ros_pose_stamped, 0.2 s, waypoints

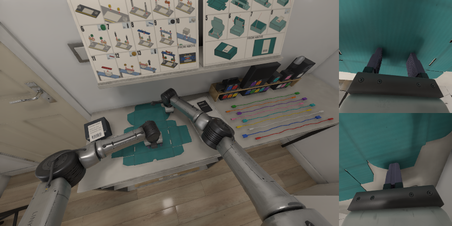R 704 -125 29, 13 0 -99, 99 -7 13, 0. L 496 9 15, 1 0 -100, -4 -100 0, 60. Base. Head -14 54. Camera 233 -17 670, 57 -14 -81, -24 -97 0
right_pose: {position: {x: 0.7043, y: -0.1249, z: 0.0287}, orientation: {x: 0.728, y: 0.682, z: 0.047, w: 0.043}}
right_gripper: {position: 0.0000}
left_pose: {position: {x: 0.4958, y: 0.0085, z: 0.0152}, orientation: {x: 1.000, y: -0.020, z: 0.006, w: 0.000}}
left_gripper: {position: 0.0600}
base: {forward: 0.0000, left: 0.0000, turn_left: 0.000}
head: {pan: -0.243, tilt: 0.944}

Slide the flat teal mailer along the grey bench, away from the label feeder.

right_pose: {position: {x: 0.7008, y: -0.1254, z: 0.0264}, orientation: {x: 0.730, y: 0.681, z: 0.047, w: 0.042}}
left_pose: {position: {x: 0.4602, y: 0.0059, z: 0.0032}, orientation: {x: 1.000, y: -0.019, z: 0.001, w: -0.001}}
base: {forward: 0.0000, left: 0.0005, turn_left: 0.000}
head: {pan: -0.246, tilt: 0.944}
